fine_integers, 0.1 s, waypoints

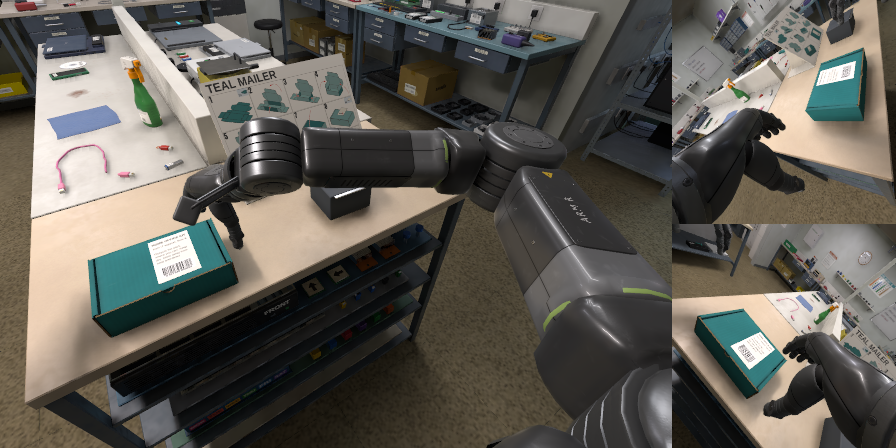R 512 -42 178, 17 9 -98, 87 44 19, 83, tips 15 -3 124, 21 96 125, 4 96 125, -12 96 122, -28 97 106. L 568 343 171, 13 -12 -98, -70 70 -18, 83, tips 15 2 125, 21 -96 126, 4 -95 125, -12 -96 122, -27 -95 107. Base. Head -27 42. Camera 76 -37 546, 65 -34 -68, -45 -89 1
51186,-4183,17779,15845,25819,2542,8338,1466,-268,12440,2075,9566,12533,427,9575,12483,-1238,9594,12187,-2776,9682,10623,56753,34322,17075,-11708,28281,-2474,8284,1498,228,12454,2069,-9570,12599,409,-9543,12547,-1241,-9603,12158,-2722,-9474,10708,0,0,0,-4718,7322

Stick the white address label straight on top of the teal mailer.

50308,-5119,18197,15365,26060,2697,8368,1475,-256,12444,2082,9573,12529,433,9554,12483,-1235,9615,12185,-2766,9716,10701,56707,34283,17103,-11710,28280,-2470,8327,1503,218,12457,2064,-9567,12601,413,-9560,12548,-1238,-9621,12156,-2814,-9672,10624,-24,0,1,-4539,7322
